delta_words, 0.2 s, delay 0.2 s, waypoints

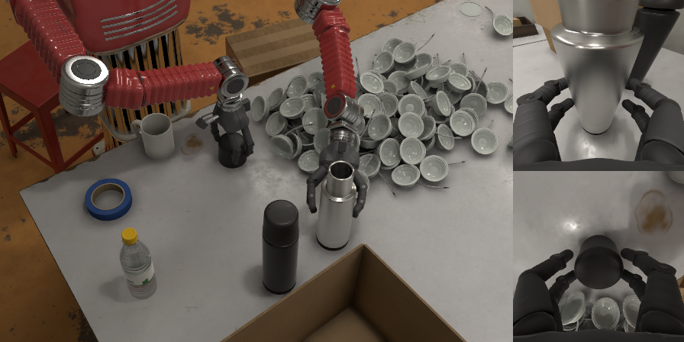R -75 1352 1187, 0 100 0, -53 0 84, 69, tips 18 -44 147, 18 41 147, -18 41 147, -18 -41 147. L 164 1294 945, -13 37 -92, -99 0 13, 82, tips 18 51 147, 18 -47 146, -18 -47 146, -18 47 146. Camera 1402, -1 78 63, 100 1 0

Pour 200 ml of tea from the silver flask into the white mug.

R down 3 cw 1 open 12t500495500i500509499m500509499r500492500 L right 1 near 2 tipaway 0 open 7t500501499i500494500m500494500r500507500
